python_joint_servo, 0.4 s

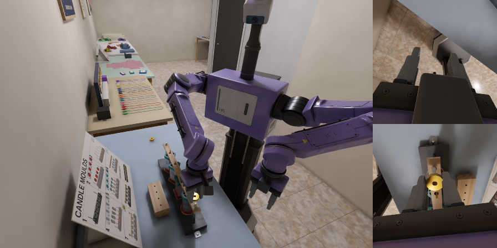R joints 107 -11 62 56 95 90 -37, 532 102 173, 0 0 -100, 94 -35 0, 28. L joints 152 62 25 128 -49 -83 70, 399 279 188, 0 0 -100, -3 -100 0, 51. Torso joints 768. Base. Camera 872 341 718, -65 -55 -52, -66 75 3
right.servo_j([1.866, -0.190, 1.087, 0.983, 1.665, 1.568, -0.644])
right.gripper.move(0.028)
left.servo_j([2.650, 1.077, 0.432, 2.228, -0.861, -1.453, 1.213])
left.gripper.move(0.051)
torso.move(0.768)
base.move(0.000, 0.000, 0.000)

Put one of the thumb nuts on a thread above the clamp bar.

right.servo_j([1.836, -0.225, 1.079, 0.930, 1.661, 1.566, -0.654])
right.gripper.move(0.000)
